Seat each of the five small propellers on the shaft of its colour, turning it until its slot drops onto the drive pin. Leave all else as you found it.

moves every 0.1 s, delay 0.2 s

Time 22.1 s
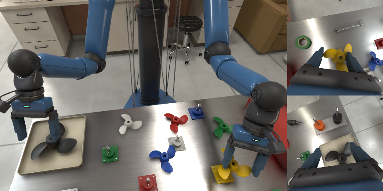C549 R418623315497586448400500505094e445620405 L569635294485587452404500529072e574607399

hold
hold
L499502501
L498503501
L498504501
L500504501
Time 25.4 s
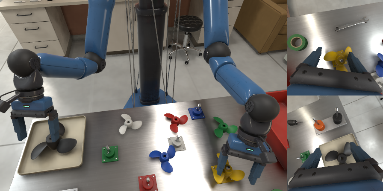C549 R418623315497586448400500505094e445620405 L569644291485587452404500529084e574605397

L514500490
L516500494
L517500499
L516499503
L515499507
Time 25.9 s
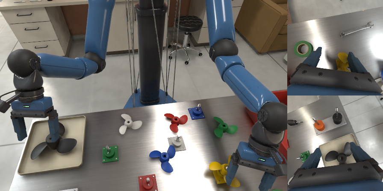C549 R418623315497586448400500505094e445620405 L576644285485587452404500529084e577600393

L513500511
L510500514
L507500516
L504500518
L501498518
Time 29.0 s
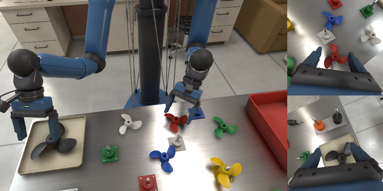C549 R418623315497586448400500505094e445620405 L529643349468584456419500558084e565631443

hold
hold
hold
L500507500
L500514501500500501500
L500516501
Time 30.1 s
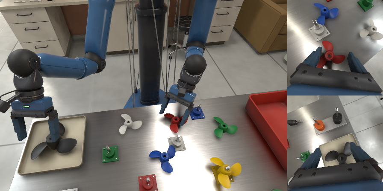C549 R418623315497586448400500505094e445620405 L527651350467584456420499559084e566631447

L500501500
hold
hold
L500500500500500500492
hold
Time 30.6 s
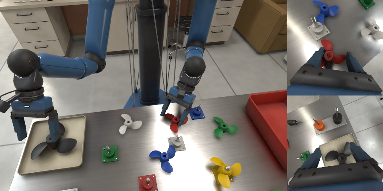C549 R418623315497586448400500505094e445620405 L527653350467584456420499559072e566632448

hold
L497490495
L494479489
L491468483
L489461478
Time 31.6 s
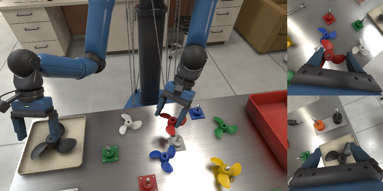C549 R418623315497586448400500505094e445620405 L518630332467584457420499560072e558623423

L478497457
L478500457
L478502457
L478506457
L479508458
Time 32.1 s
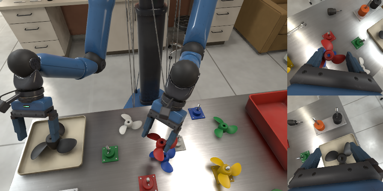C549 R418623315497586448400500505094e445620405 L506628309467584457420500560072e550608404

L481509464
L485510472
L492509484
L498507495
L500505501
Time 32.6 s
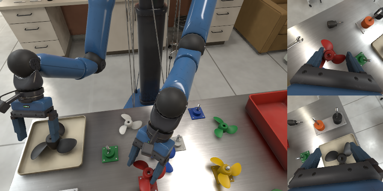C549 R418624315497586448400500505094e445620405 L497633291467584457420500560072e544592391

hold
hold
hold
L500501500
L501502500
L501503500
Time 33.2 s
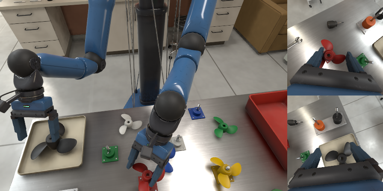C549 R418624315497586448400500505094e445620405 L497635291467584456420500560072e544592392

L501504500
L500505500
L500505500
L500505501
L500505501
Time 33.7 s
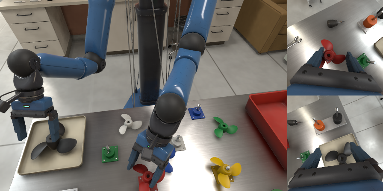C549 R418623315497586448400500505094e445620405 L497637291467584456420500560072e544593392

L500505501
L500505501
L500505501
L500505501
L500505501
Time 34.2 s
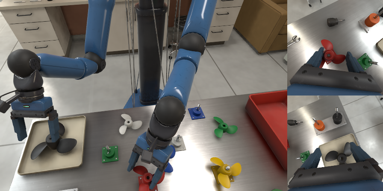C549 R418624315497586448400500505094e445620405 L497640291467584456420500560072e544593392

L500505501
L500505501
L500505501500500500512
L500505501
L500504501
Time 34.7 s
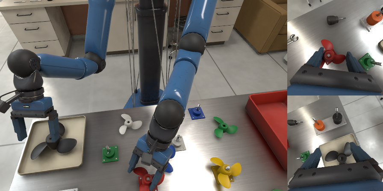C549 R418624315497586448400500505094e445620405 L497643291467584456420500560072e544593392

hold
L500500500
hold
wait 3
L502497504
L504495508
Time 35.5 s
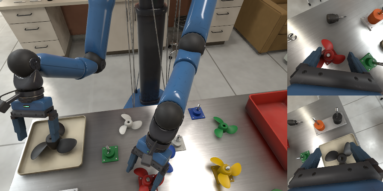C549 R418624315497586448400500505094e445620405 L497645291467584456420500560084e544593392

L506497513
L507499517
L504500520
L498500521
L490500519
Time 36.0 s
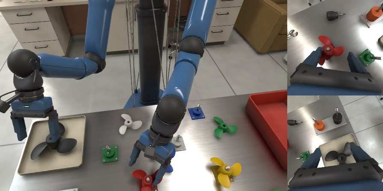C549 R418623315498586448400500505094e445620405 L500643297467584456420500560084e547602399

L484500514
L480500505
L478501498
L481500492
L485499490
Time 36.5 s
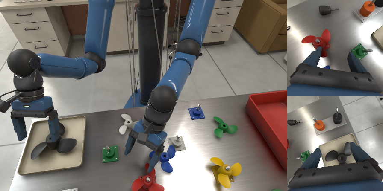C549 R418623315497586448400500505094e445620405 L492643304467584456420500560084e543604402

L487500488
L490500487
L493499486
L496497486
L502489489
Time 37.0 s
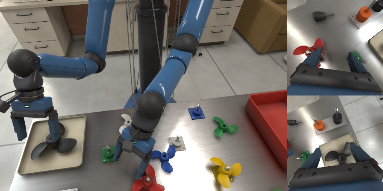C549 R418624315497586448400500505094e445620405 L485644298467584456420500560084e538593395

L509481492
L519483491
L524491490
L517496493
L508497497
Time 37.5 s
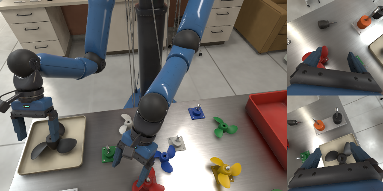C549 R418623315498586448400500505094e445620405 L490637292467584456420500560084e541590391

hold
L500499500
hold
hold
L506500504500504499500
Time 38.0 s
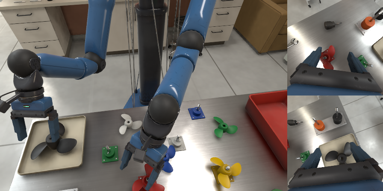C549 R418624315498586448400500505094e445620405 L493636290467584456420500560084e542589390

L513500509501509499500
L519503514501513499500
L523505516501516499500
L525508517502518499500
L524508517502518499500
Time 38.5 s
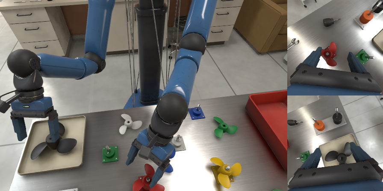C549 R418624315498586448400500505094e445620405 L499637295463585462430501571084e548596393

L524510517501518499500
L524509517501517499500
L521508515501514499500
L516505511501511499500
L510503507
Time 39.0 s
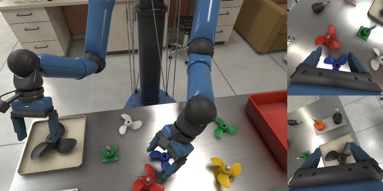C549 R418624315498586448400500505094e445620405 L512642304454586478457500590084e556601395

L505502504500502500500
hold
L501500500
hold
hold
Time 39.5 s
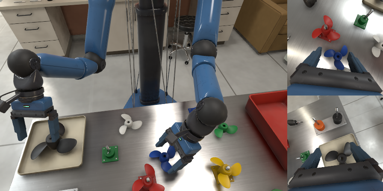C549 R418624315498586448400500505094e445620405 L516644307453586482464500593084e558602396

L501506499
L502513498
L501515499
L500514500
L500511500
L500508500500500499482
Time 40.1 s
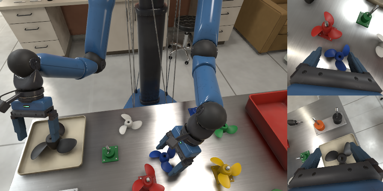C549 R418624315497586448400500505094e445620405 L517649306453586482464500593084e558602396

L500505500
hold
hold
L500500500
hold
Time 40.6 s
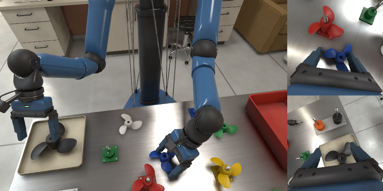C549 R418624315497586448400500505094e445620405 L517652306454587482464500593073e558602396

hold
L500500500500500500492
hold
hold
L500488500500497500500
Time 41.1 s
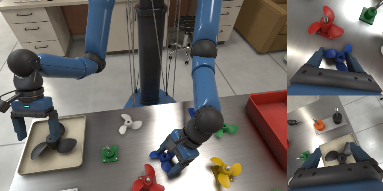C549 R418623315497586448400500505094e445620405 L517652306454587482464500593072e558602395

L501474500500494500500
L503461503500490500500
L507456508500487500500
L516463519500486500500
L526475530500485500500
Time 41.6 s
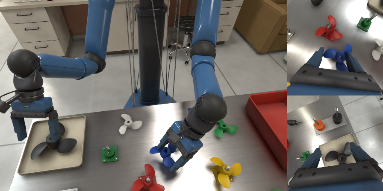C549 R418624315498586448400500505094e445620405 L518637308457587475451500587072e558605399

L531488537501485501500
L533497539501485501500
L534501540501485500500
L534501540501485499500
L534501540501485499500
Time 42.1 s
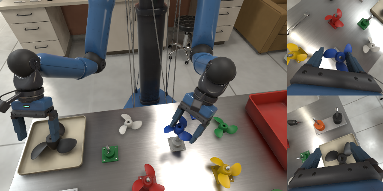C549 R418623315498586448400500505094e445620405 L535630327465586464428500569072e564620417

L534502540500485500500
L534504540500485500500
L534505540501486500500
L530505535501488500500
L523505528501491500500
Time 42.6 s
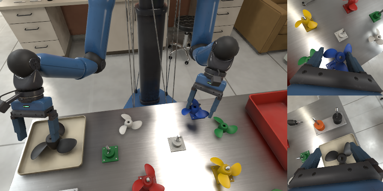C549 R418623315498586448400500505094e445620405 L553631349476586456412500547072e569630438

L513506516501495499500
L505507505
hold
L500502499
hold
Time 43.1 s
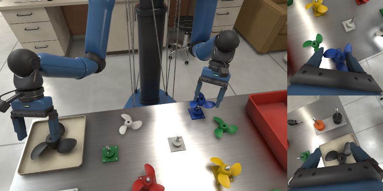C549 R418623315498586448400500505094e445620405 L559634357481587455408500539072e570631447

hold
hold
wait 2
L500501501
L500503502
L500504502
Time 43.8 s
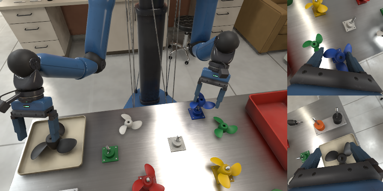C549 R418624315497586448400500505094e445620405 L559635357481587455408500539072e570632447

L500505501
L500505500
L500505499
L500505500500500500500
L500505501
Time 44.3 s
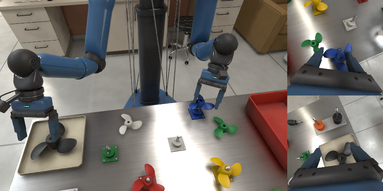C549 R418623315497586448400500505094e445620405 L559637357481587455408500539072e570632449

L500505501
L500506501
L500506501
L500505501
L500505501
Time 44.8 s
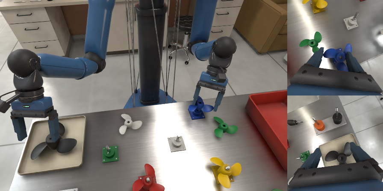C549 R418624315497586448400500505094e445620405 L559641357481587454408500539072e570632452

L500505501
L500505501
L500505501500500500512
L500505501
L500503501
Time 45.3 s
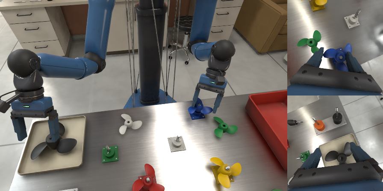C549 R418624315497586448400500505094e445620405 L559643357481587454408500539072e570632453

L500501501
hold
hold
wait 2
L499498496
L499497491
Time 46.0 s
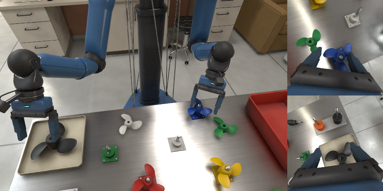C549 R418624315497586448400500505094e445620405 L559644357481587454408500539084e570632454

L499498487
L500499485
L504500484
L508500485
L512500489
